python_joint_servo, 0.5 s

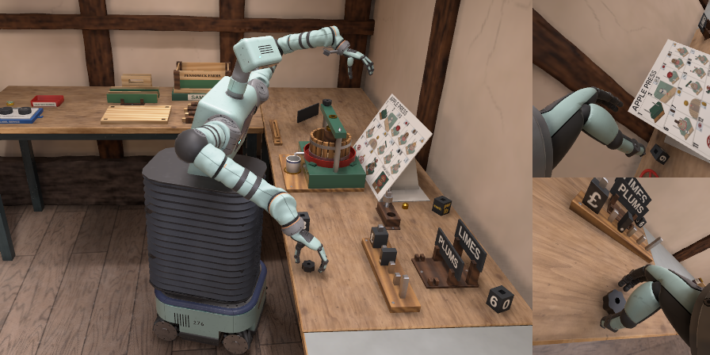R joints 84 118 -97 110 82 -30 49, 468 -536 803, 0 0 -100, 97 -23 0, 58, tips 12 4 104, 18 75 105, 3 75 105. L joints 62 114 -19 108 122 -60 32, 538 359 1111, 33 -9 -94, -91 24 -34, 71, tips 13 3 105, 18 -81 105, 3 -81 105. Torso joints 124. Base. Camera 561 -1702 1689, -17 87 -47, 98 21 3
right.servo_j([1.469, 2.056, -1.689, 1.917, 1.435, -0.528, 0.854])
right.gripper.move(0.058)
right.move_thumb(0.012, 0.004, 0.104)
right.move_index(0.018, 0.075, 0.105)
right.move_middle(0.003, 0.075, 0.105)
left.servo_j([1.077, 1.992, -0.324, 1.881, 2.136, -1.048, 0.559])
left.gripper.move(0.071)
left.move_thumb(0.013, 0.003, 0.105)
left.move_index(0.018, -0.081, 0.105)
left.move_middle(0.003, -0.081, 0.105)
torso.move(0.124)
base.move(0.000, 0.000, 0.000)

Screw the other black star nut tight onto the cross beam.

right.servo_j([1.464, 2.047, -1.692, 1.917, 1.409, -0.523, 0.878])
right.gripper.move(0.059)
left.gripper.move(0.072)
left.move_thumb(0.013, 0.003, 0.104)
